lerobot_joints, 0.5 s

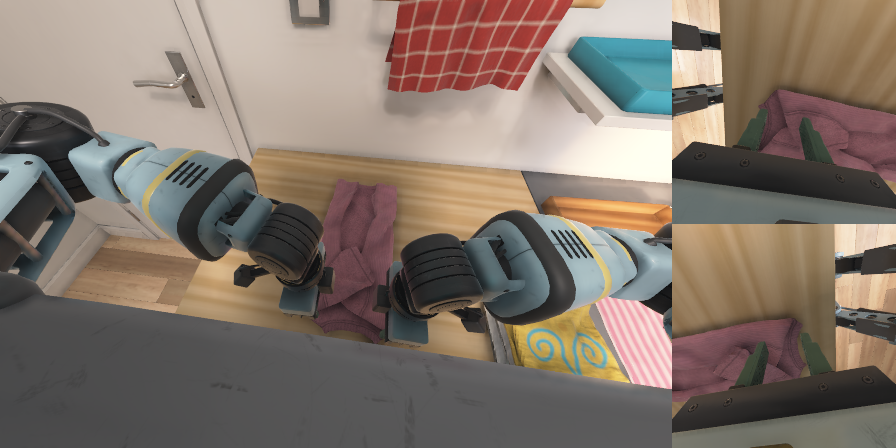R joints 95 30 -91 135 70 -89 15, 294 -67 75, 0 10 -100, -100 1 0, 46. L joints 110 29 -104 132 75 -76 16, 311 70 77, 1 -9 -100, 100 1 0, 46. Torso joints 433. Base. Head 8 55. Camera 171 10 532, 57 8 -82, 14 -99 0
{"right_j1.pos": 95.0, "right_j2.pos": 29.9, "right_j3.pos": -91.0, "right_j4.pos": 135.0, "right_j5.pos": 69.6, "right_j6.pos": -88.7, "right_j7.pos": 14.9, "right_grip.pos": 42, "left_j1.pos": 109.9, "left_j2.pos": 29.0, "left_j3.pos": -103.8, "left_j4.pos": 132.5, "left_j5.pos": 75.2, "left_j6.pos": -76.1, "left_j7.pos": 15.9, "left_grip.pos": 42, "t1.pos": 432.9, "forward.pos": 0.0, "left.pos": 0.0, "turn_left.pos": 0.0, "pan.pos": 8.0, "tilt.pos": 55.0}

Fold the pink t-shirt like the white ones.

{"right_j1.pos": 93.9, "right_j2.pos": 28.8, "right_j3.pos": -93.2, "right_j4.pos": 135.8, "right_j5.pos": 65.4, "right_j6.pos": -89.6, "right_j7.pos": 17.0, "right_grip.pos": 42, "left_j1.pos": 108.7, "left_j2.pos": 27.8, "left_j3.pos": -105.6, "left_j4.pos": 133.6, "left_j5.pos": 70.9, "left_j6.pos": -76.9, "left_j7.pos": 19.0, "left_grip.pos": 42, "t1.pos": 432.9, "forward.pos": 0.0, "left.pos": 0.0, "turn_left.pos": 0.0, "pan.pos": 8.0, "tilt.pos": 54.9}
